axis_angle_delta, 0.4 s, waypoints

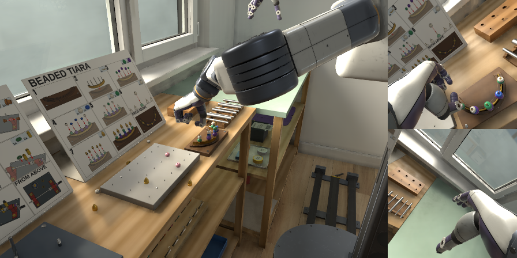R 431 -281 356, 0 0 -100, 100 0 0, 96, tips 15 -12 123, 21 106 124, 4 106 125, -13 107 122, -28 104 102. L 501 220 73, -2 -10 -99, -100 9 1, 10, tips 18 -29 106, 18 -65 108, 7 -44 74, -10 -40 66, -21 -39 59. Base. Camera 113 969 475, 41 -80 -44, -89 -45 -1

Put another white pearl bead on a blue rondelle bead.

right position: 0.0 0.0 0.0
left position: 5.6 1.7 -1.0; rotation: 0.04 0.02 1.00 29.0; gripper: 1.1; thumb: 0.0 0.1 0.0; middle: 0.0 0.0 0.0; ring: 0.0 0.0 0.0; little: 0.0 0.0 0.0
base: 0.0 0.0 0.0
